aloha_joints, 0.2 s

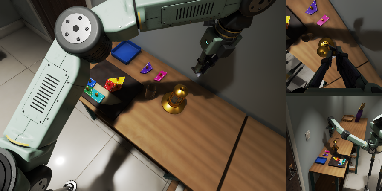R joints 8 118 91 60 65 102 -98, 683 -396 214, 1 0 -100, 47 -88 1, 10. Torso joints 558. Base. Camera 304 -237 603, 48 2 -88, 23 -97 10
[0.135, 2.065, 1.592, 1.052, 1.130, 1.784, -1.718, 0.09, 0.558, 0.000, 0.000, 0.000]

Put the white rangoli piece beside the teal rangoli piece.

[-0.013, 2.065, 1.499, 1.241, 1.117, 1.784, -1.434, 0.05, 0.558, 0.000, 0.000, 0.000]
